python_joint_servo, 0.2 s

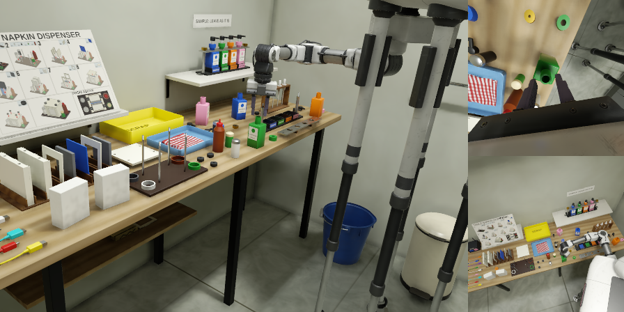R joints -18 86 -87 113 87 -94 -24, 359 440 141, 0 0 -100, -42 -91 0, 36. Torso joints 663. Base. Camera -1061 1085 581, 86 -34 -38, -33 -94 8
arm.servo_j([-0.317, 1.493, -1.518, 1.976, 1.522, -1.644, -0.424])
arm.gripper.move(0.036)
torso.move(0.663)
base.move(0.000, 0.000, 0.000)

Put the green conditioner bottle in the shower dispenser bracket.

arm.servo_j([-0.314, 1.466, -1.561, 1.973, 1.478, -1.615, -0.428])
